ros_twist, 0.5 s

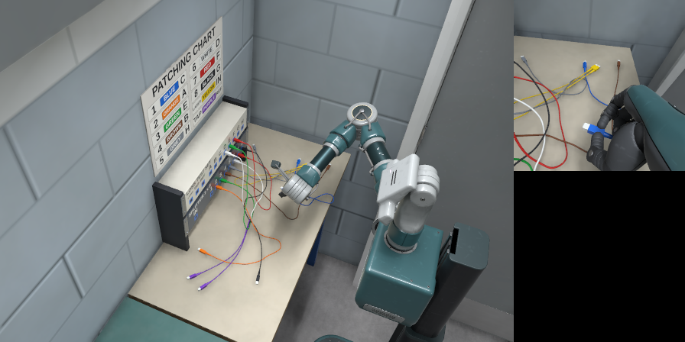R 435 -284 109, 45 -10 -89, -31 -95 -6, 0, tips 19 36 106, 18 57 108, 6 45 63, -10 43 56, -22 42 51. Base. Camera 146 774 1345, 25 -65 -72, -92 -39 4

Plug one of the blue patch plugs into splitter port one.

twist: {linear: {x: 0.107, y: 0.193, z: 0.033}, angular: {x: -0.13, y: -0.05, z: 0.38}}
gripper: {position: 0.000}
thumb: {thumb_x: 0.000, thumb_y: 0.000, thumb_z: 0.000}
index: {index_x: 0.000, index_y: 0.000, index_z: 0.000}
middle: {middle_x: 0.000, middle_y: 0.000, middle_z: 0.000}
ring: {ring_x: 0.000, ring_y: 0.000, ring_z: 0.000}
little: {little_x: 0.000, little_y: 0.000, little_z: 0.000}
cmd_vel: {linear: {x: 0.000, y: 0.000}, angular: {z: 0.000}}
